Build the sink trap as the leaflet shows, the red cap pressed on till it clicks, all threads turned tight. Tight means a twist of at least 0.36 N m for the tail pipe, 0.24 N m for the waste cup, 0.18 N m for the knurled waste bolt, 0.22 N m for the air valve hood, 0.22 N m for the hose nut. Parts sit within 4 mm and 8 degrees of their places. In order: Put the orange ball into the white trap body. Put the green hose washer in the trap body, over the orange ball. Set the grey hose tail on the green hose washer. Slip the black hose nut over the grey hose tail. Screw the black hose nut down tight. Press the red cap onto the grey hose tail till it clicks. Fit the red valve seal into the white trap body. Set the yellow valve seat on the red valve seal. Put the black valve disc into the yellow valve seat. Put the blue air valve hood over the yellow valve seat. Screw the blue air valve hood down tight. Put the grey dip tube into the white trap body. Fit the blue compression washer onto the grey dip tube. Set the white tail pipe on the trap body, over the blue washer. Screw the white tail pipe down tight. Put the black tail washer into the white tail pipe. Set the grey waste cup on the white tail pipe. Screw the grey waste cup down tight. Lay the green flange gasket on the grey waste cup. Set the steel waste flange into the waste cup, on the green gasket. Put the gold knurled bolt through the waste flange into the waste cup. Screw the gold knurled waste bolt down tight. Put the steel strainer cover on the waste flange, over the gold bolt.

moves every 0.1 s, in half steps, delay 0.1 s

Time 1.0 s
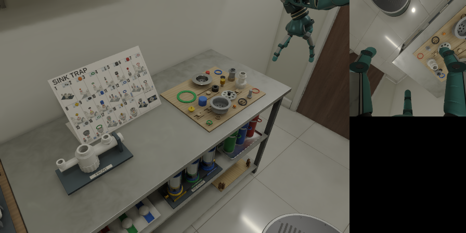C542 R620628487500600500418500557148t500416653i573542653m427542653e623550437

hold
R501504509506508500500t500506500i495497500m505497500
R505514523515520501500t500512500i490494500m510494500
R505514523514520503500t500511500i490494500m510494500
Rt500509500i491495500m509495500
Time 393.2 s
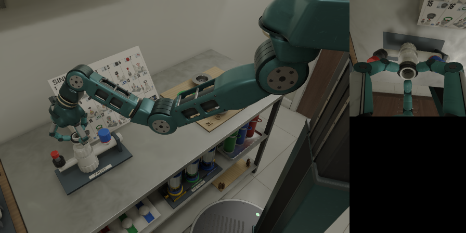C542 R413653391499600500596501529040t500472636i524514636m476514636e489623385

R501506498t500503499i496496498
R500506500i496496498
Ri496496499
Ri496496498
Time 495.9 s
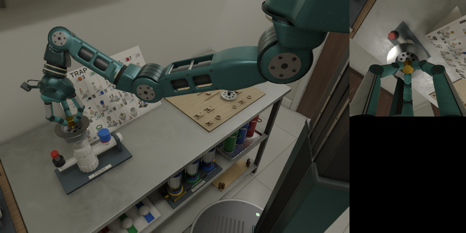C542 R412630391501600498554501584022t500481652i517510652m484509652e480597392

R500510500i491491495m508493496
R500506500i491491495m508493496
R502506501i491491495m508493496
R502506501i491491495m508493496
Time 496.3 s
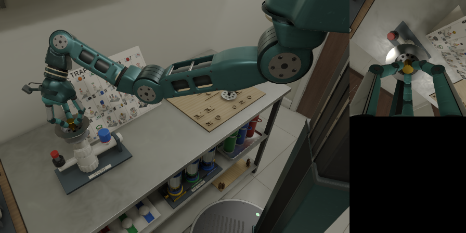C542 R412632392501600498554501584022t500481652i517510652m484509652e481598392

R500508500i491491495m508493496
R500512500i491491495m508493496
R500500500i491491495m508493496
Ri491491495m508493496
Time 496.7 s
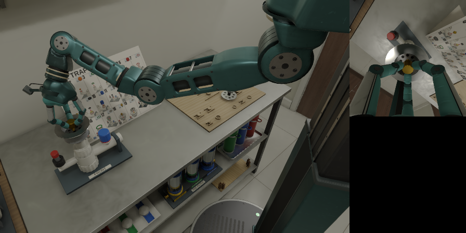C542 R412633391500600498554502584022t500481652i517510652m484509652e481599392

Ri491491495m508493496
Ri491491495m508493496
Rt500509496i491491495m508493496
Ri491491495m508493496
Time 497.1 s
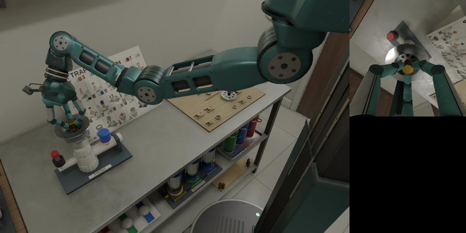C542 R412633392501600498554501584022t500481652i517510652m484509652e481599392

Rt500506498i494493497m504495498
R498502499i494493497m504495498
R498504499i494493497m504495498
R499506497t500507497i494493496m505495498
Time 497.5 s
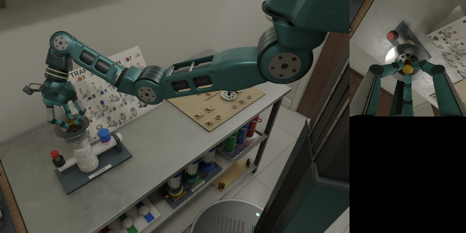C542 R412633392501600498554501584023t500481652i517510652m484509652e481599392

R501506498i493493496m505495497
Ri494493496m505495497
R502500501i494493496m505495497
Ri494493496m505495498
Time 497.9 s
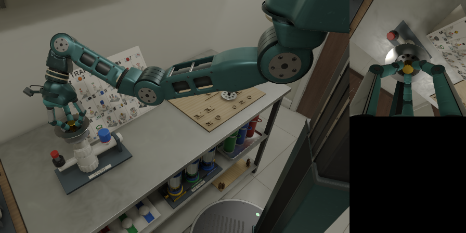C542 R412634391501600498554501584023t500481652i517510652m484510652e481600391

R501500503i494493496m505495498
R499500504i494493497m505495498
Ri494493496m505495497
R497498501i494493496m505495497
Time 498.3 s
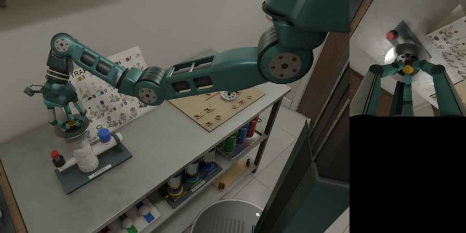C542 R413634392501600498554501584023t500481652i517510652m483510652e481600392

Ri494493496m505495497
R498498499i494493497m505495498
R499500497i494493497m505495498
Ri494493497m505495498
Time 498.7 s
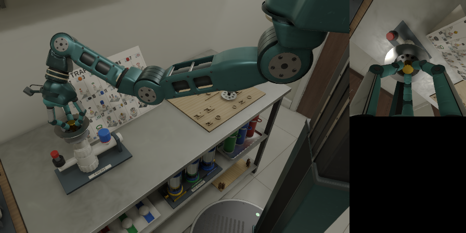C542 R412634392501600498554501584023t500481652i517510652m483510652e481599392

R501500498i493493496m505495497
Ri493493496m505495497
Ri494493496m505495497
Ri494493496m505495498
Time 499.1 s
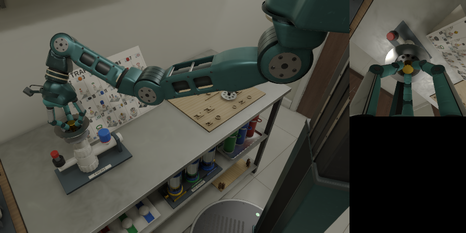C542 R412634391501600498554501584023t500481652i517510652m483510652e481599392

R501498503i494493496m505495498
Ri494493496m505495498
Ri494493496m505495497
R500500500i494493496m505495497
